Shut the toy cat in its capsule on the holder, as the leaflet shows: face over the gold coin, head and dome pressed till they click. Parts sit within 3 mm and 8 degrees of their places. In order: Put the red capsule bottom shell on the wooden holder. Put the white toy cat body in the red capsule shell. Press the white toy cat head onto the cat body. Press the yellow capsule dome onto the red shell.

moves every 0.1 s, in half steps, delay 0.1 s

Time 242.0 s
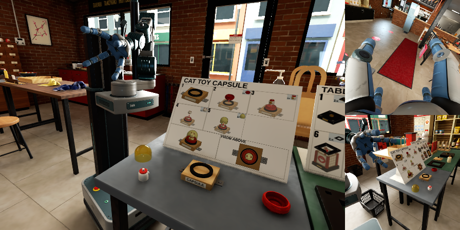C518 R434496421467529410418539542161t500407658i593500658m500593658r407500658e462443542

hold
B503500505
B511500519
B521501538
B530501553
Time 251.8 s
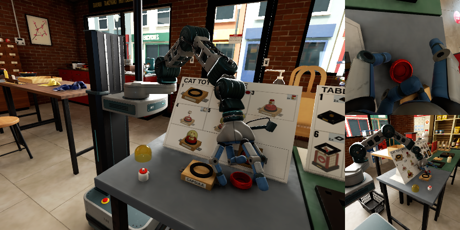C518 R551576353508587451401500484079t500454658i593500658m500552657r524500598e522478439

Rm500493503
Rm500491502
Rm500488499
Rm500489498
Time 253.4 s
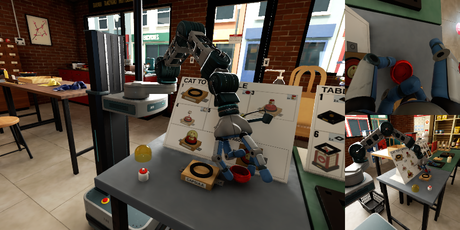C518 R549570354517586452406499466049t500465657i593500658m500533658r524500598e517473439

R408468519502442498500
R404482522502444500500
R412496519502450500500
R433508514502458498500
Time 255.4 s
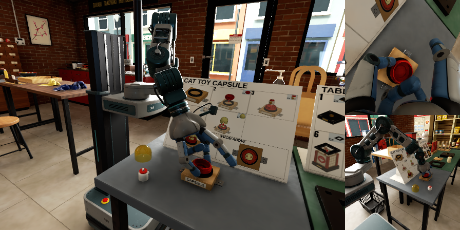C518 R524570360540587470441500419049t500465657i593500658m500533658r524500598e492468433

hold
Rt500489500m500511500
Rt500484500m500510500
Rt500482499m500509499
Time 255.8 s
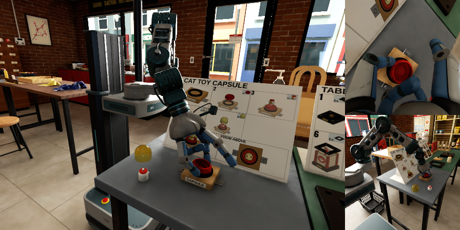C518 R524570360540587470441500419055t500462657i593500658m500536658r524500598e492468433

Rt500493500m500508500
Rt500503500m500502500
Rt500508501
Rm500499500
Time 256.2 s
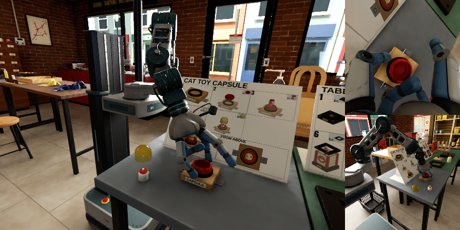C518 R524570360540587470441500419074t500452657i593500658m500544658r524500598e492468433

Rm500499500
hold
hold
R498480500500488500500
R492462497500474500500
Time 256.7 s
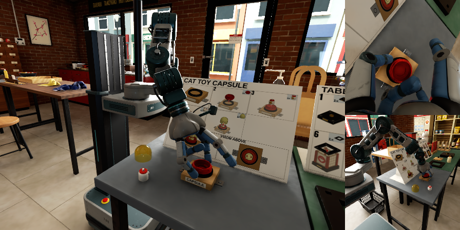C518 R524570360540587470441500419068t500456658i593500658m500544658r524500598e492468433

R465462493500462500500
R435472488502454502500
R403482486502450502500
R385490485502448500500
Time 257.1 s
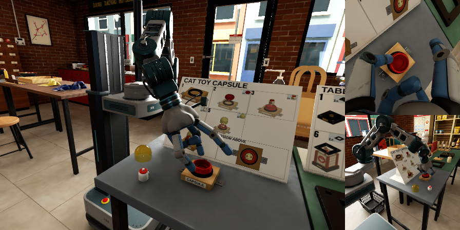C518 R517564359545587481462499407068t500457658i593500658m500543658r524500598e486467429

R377496484502448500500
R377502484502448502500
R391508486502452502500
R408512490502458500500
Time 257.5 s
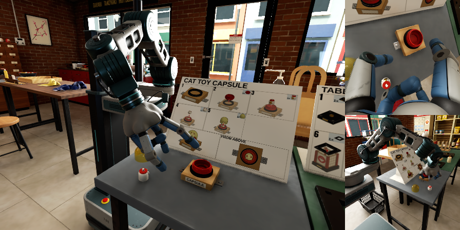C518 R493562356547588499499499400068t500457658i593500658m500543658r524500598e470473415

R436516493500468500500e453540461
R460518496500480500500e471530476
R484512500500490500500
R494506499
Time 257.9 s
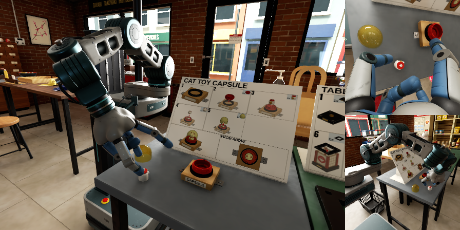C518 R479565355546588511523500403068t500457658i593500658m500543658r524500598e460480406

hold
hold
hold
R506510501
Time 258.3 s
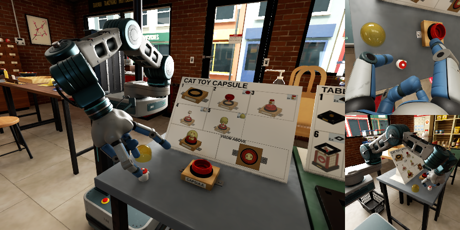C518 R478566354546588511524500403068t500457658i593500658m500543658r524500598e459480406

R514518504
R516524504
R514522504500500502500
R510520501
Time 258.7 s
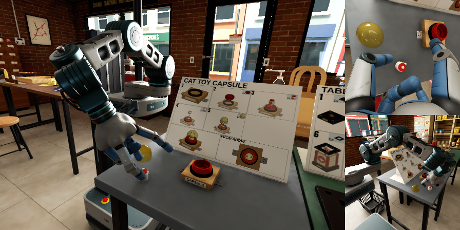C518 R480569355546588511524500403068t500457658i593500658m500543658r524500598e460482406

R508514501
R504508501
hold
hold
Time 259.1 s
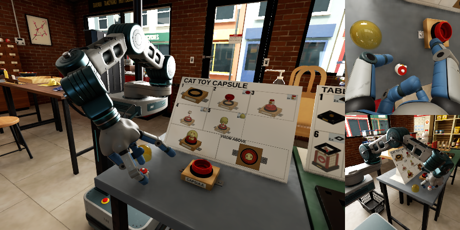C518 R482572355545588511524500403068t500457658i593500658m500543658r524500598e462484406

R500500500t500512500m500489500
Rt500514502m500493502
Rt500515501m500493502
Rt500515499m500493502
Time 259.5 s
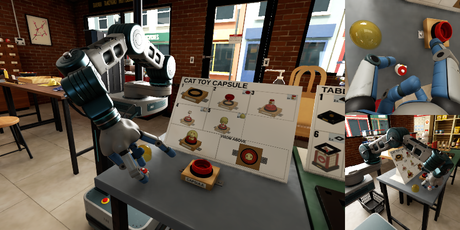C518 R482572355545588511524500403050t500467659i593500658m500537658r524500598e462484406

Rm500493501
Rm500493501
Rm500491500
Rm500490500
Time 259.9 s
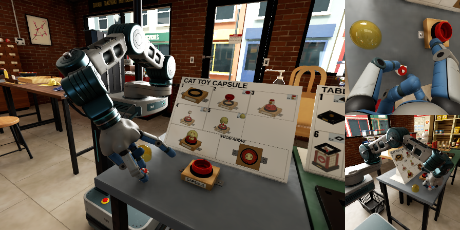C518 R482572355545588511524500403031t500480657i593500658m500530660r524500598e462484406

Rm500489498
Rm500488497
hold
Rm500489497
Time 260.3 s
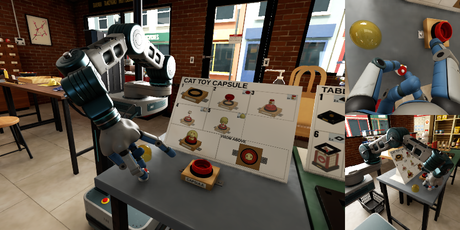C518 R482572355545588511524500403020t500479658i593500658m500519659r524500598e462484406

Rm500487496
Rt500503499m500487495
Rt500505499m500485493
R500496502500510500500t500509497m500487493
